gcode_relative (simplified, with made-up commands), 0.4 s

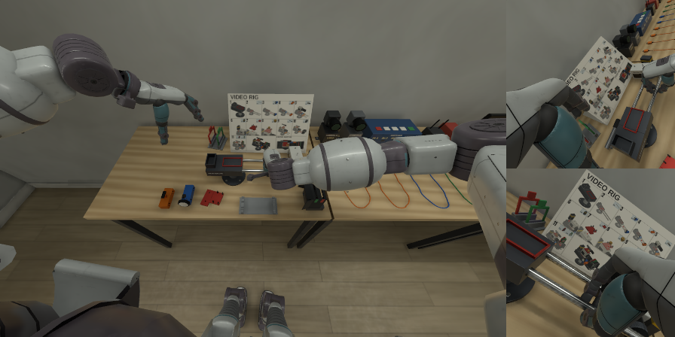R 549 4 94, 18 2 -98, 98 13 18, 8, tips 22 41 153, 34 70 154, 9 70 154. L 498 303 347, 2 0 -100, -87 50 -2, 119, tips 21 14 152, 30 -130 154, 6 -130 154. Base. Head 8 54. Camera 101 10 718, 58 8 -81, 14 -99 0

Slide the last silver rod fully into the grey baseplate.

T1 G91 G1 X-1.5 Y14.0 Z0.9 A0.0 B0.0 C0.0 S0.0
T1 M100 (middle) 0.0 -1.9 -1.0
